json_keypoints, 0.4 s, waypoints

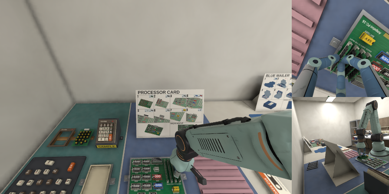R 293 49 38, 6 -3 -100, 0 100 -3, 3, tips 0 -10 146, 5 6 146, -7 6 145. Base. Camera 70 207 600, 83 -3 -56, -4 -100 0
{"arm": {"points": [286.0, 52.5, 157.5, 292.8, 38.0, 38.1, 292.7, 60.6, 37.5], "thumb": [0.0, -10.4, 146.2], "index": [5.2, 6.1, 145.5], "middle": [-7.2, 6.4, 145.5]}, "base": [0.0, 0.0, 0.000]}

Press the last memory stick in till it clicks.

{"arm": {"points": [286.1, 52.6, 161.0, 292.7, 37.3, 41.6, 292.6, 61.1, 40.9], "thumb": [0.0, -10.3, 145.1], "index": [6.9, 6.7, 144.9], "middle": [-7.5, 6.6, 144.4]}, "base": [0.1, 0.0, 0.000]}
